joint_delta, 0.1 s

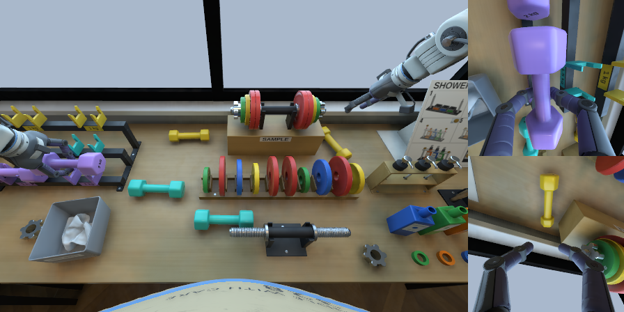R joints 106 35 -123 54 -51 23 8, 602 -393 199, 38 14 -91, -34 94 0, 41, tips 0 -29 146, 0 29 147. L joints 100 73 -110 98 -59 -7 -66, 436 491 128, 36 -1 -93, 93 0 36, 14, tips 0 11 143, 0 -20 148. Torso joints 535. Base. Head 0 52. Camera 98 4 597, 61 0 -79, 0 -100 0

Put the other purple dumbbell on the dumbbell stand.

R500502501503500499500501t500499500i500500500 L503503503497500502494486t500474484i500546469
